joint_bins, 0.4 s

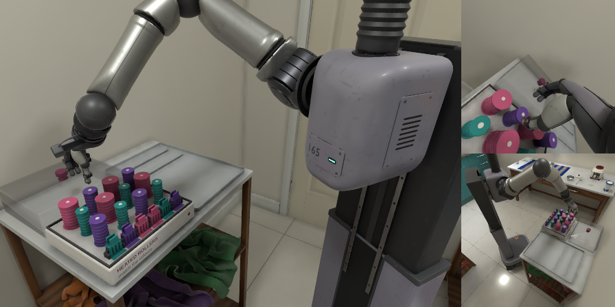R joints 138 32 6 102 81 50 -59, 516 -351 165, 2 -4 -100, 45 -89 4, 42, tips 13 12 105, 20 66 105, 5 67 105, -8 34 55. Torso joints 811. Base. Camera 467 337 521, -39 -80 -45, -90 44 1

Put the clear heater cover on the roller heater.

91 150 138 48 161 115 56 124 128 125 128 128 129 129 128 128 129 128 128 129 128 128 128 128
